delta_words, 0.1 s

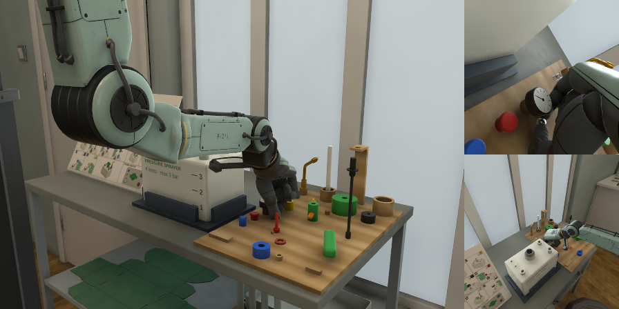R 112 374 888, 24 97 -3, 33 -5 94, 1, tips 22 41 129, 24 69 131, 8 53 81, -13 50 72. Base. Camera 385, 0 24 97, 100 1 0

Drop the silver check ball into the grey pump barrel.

R right 4 up 4 near 5 close 1t500502499i501498499m500500501r500500500 B500500500
